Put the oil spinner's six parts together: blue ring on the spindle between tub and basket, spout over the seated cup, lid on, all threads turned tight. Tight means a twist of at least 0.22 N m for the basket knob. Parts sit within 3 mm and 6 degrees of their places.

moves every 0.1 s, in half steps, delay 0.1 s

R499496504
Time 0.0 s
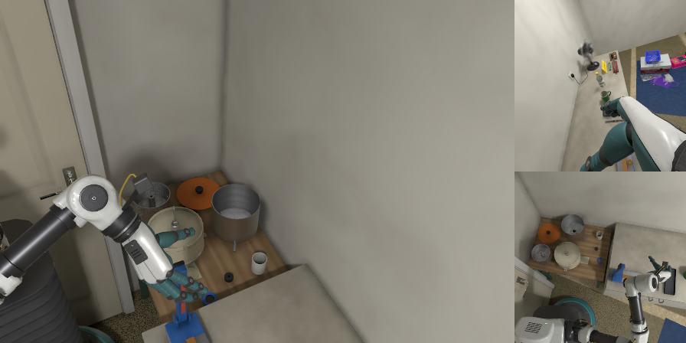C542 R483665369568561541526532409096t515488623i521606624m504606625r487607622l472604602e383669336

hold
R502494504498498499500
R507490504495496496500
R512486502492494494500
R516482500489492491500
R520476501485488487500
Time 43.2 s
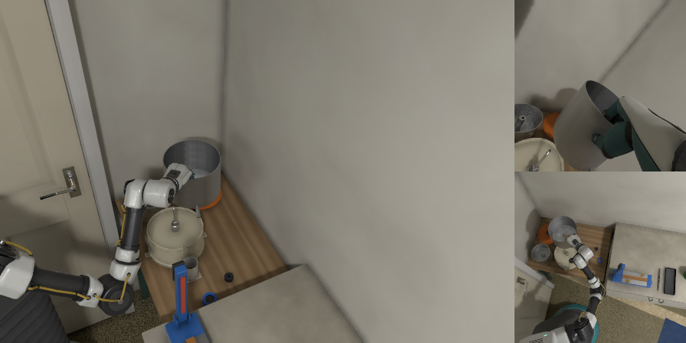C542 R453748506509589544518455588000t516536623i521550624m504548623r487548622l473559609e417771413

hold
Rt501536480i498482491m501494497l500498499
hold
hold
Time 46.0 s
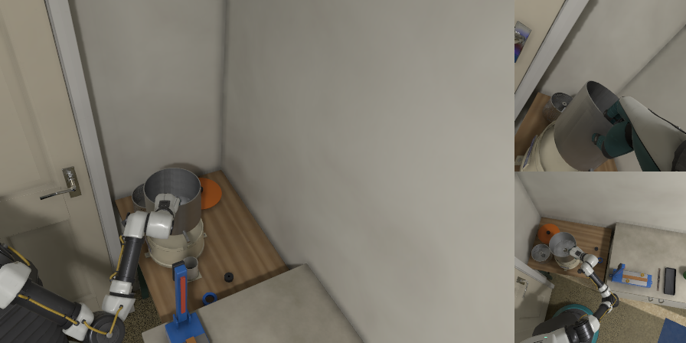C542 R442775495498591540493460591000t515536623i520550624m505548623r487548622l473557608e417773386

R496532499
R497518500
R497504500
hold
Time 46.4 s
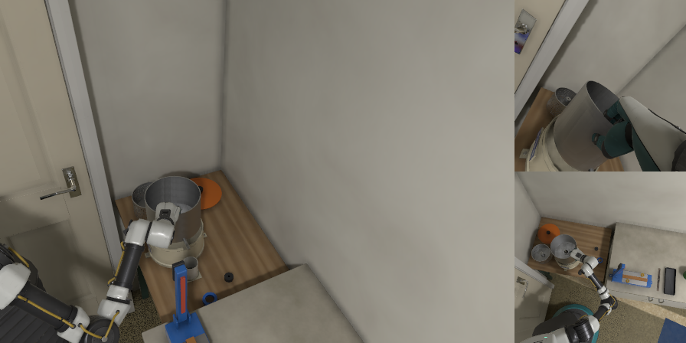C542 R442784495498591540493460591000t515536623i520550624m505548623r487548622l473557608e413777386

Rl499500500
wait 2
R496494499
R496496499
R496500499
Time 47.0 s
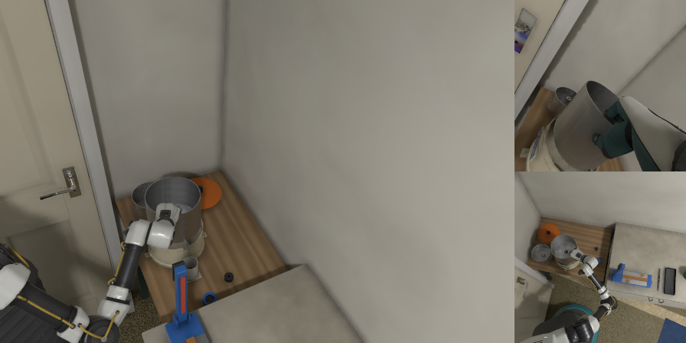C542 R442785495498591540493460591000t515536623i520550624m505548623r487548622l472558609e413777386

R497502500
R497504500
R497504500
R496504499
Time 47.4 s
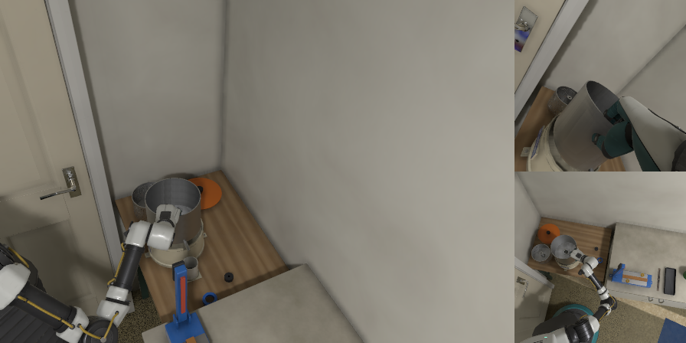C542 R442786495498591540493460591000t515536623i520550624m505548623r487548622l472558609e412778386

R496504499
R496504499l501499500
R497504500
R497502500503498500500
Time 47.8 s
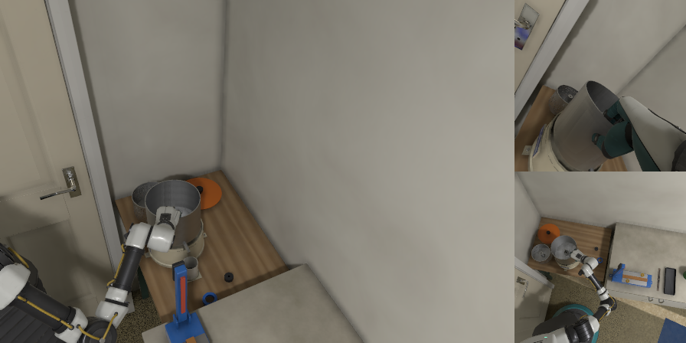C542 R441789495498591540493460591000t515536623i520550624m505548623r487548622l472558609e411778386

R497502500
R496502499
R496504499506500500500
R496504499
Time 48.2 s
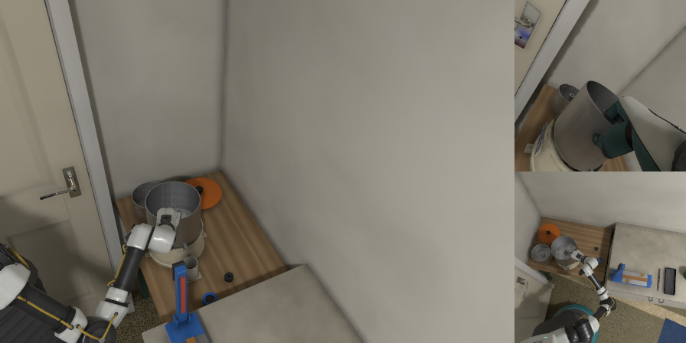C542 R442791495498592540493460591000t515536623i520550624m505548623r487548622l472558609e410779386

R497504500
R497506500
R496506499
R496506502
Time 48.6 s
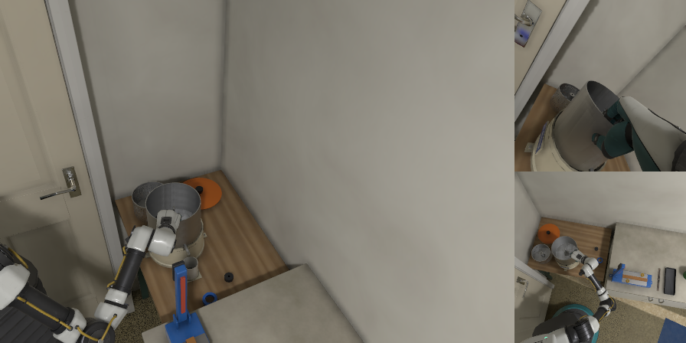C542 R442793494498591541493459591000t515536623i520550624m505548623r487548621l473557609e410779385

R497504503
R497500500
hold
hold
